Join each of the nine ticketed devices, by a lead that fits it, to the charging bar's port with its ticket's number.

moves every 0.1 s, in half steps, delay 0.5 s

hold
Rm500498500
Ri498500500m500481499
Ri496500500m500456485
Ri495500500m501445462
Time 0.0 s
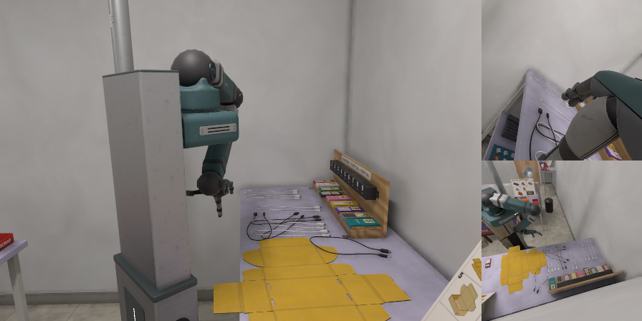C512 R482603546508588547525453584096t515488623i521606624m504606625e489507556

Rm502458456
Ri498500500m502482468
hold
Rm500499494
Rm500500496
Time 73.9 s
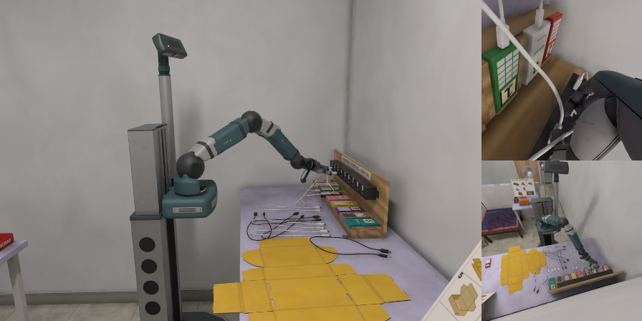C512 R619611678593534491510500600012t517528606i517566608m506543574e510535616

Rt500502500i500495500
Rt500502500i500495500
Rt500503500i501495500
Rt500503500i501495500
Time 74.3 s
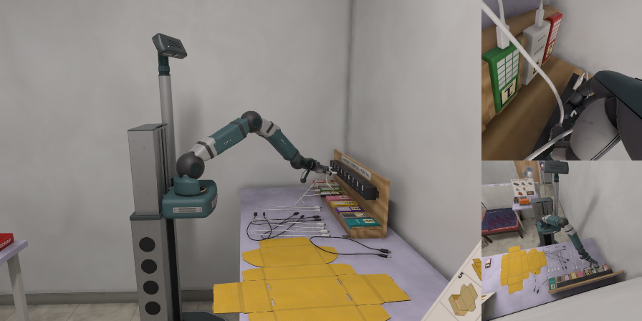C512 R619611678593534491510500600006t518532606i518561608m506543574e510535616

Rt500503500i501495499
R502498499t500503500i501495499
R510498497t499501500
R517498495500502500500t500503498i501496497m500500499
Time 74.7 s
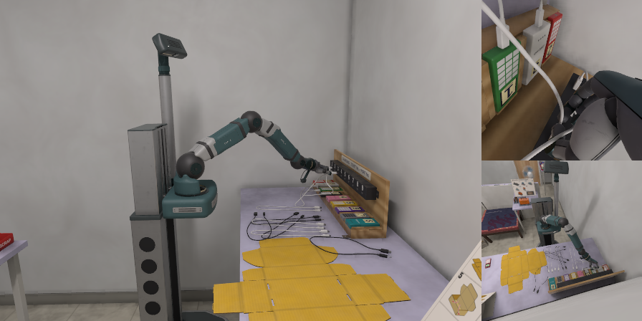C512 R619611678593534491510500600000t518535606i519555608m507543574e510535616

R523500492t500508495i501492494m500500497
R528502490500502500500t501513493i502488492
R531500492500502500500t500512495m500500497
R530502494500502500500i502489494m500500497
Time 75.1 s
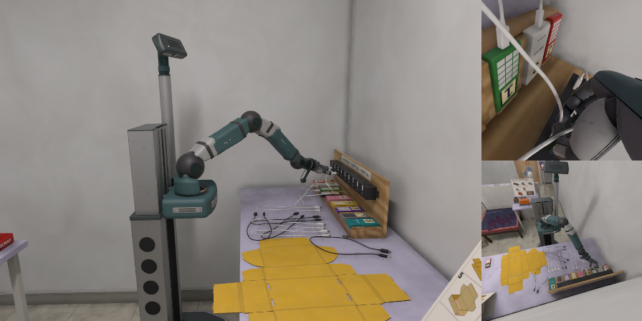C512 R619611678593534491510500600000t518536607i520551608m507543574e510535616

R529500492m500500497
R529502492502502499500m500500497
Ri502490496m500500497
Rm500500497
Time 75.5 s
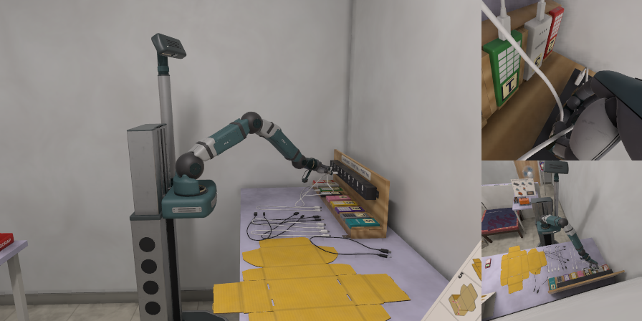C512 R621611677593534490511501599000t519537604i520550606m507544571e511536616

R527500491
R525500491t500507499i501496499m499500500
R521500494t499497502i499508502m500498503
R516502498t499490503i498517503m500499507
